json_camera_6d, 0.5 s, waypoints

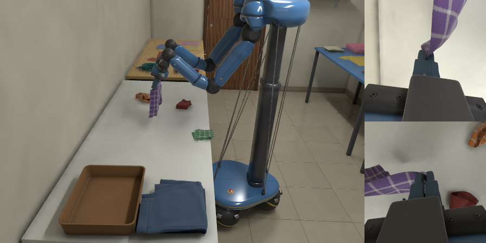R -165 -306 2046, -41 80 43, -4 -49 87, 7. L -172 -215 1869, -41 73 55, 91 39 16, 2. Base. Camera 950, 2 -89 -45
{"right": {"position": [-0.165, -0.306, 2.046], "rotation": [-0.910, -0.340, -0.237, -0.045, -0.487, 0.872], "gripper": 0.007}, "left": {"position": [-0.172, -0.215, 1.869], "rotation": [0.091, -0.563, 0.821, 0.908, 0.386, 0.165], "gripper": 0.002}, "base": [0.000, 0.000, 0.000]}

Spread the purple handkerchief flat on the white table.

{"right": {"position": [-0.093, -0.295, 2.032], "rotation": [-0.894, -0.374, -0.246, -0.035, -0.490, 0.871], "gripper": 0.005}, "left": {"position": [-0.101, -0.203, 1.852], "rotation": [0.103, -0.561, 0.821, 0.887, 0.425, 0.179], "gripper": 0.000}, "base": [0.000, 0.000, 0.000]}
